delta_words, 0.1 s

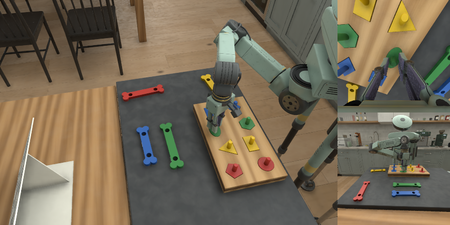R 167 749 599, 0 100 0, -79 0 -62, 24. Base. Camera 822, -1 75 66, 100 1 0

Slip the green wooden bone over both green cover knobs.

R left 11 up 21 near 3 cw 2 open 18 B500500500
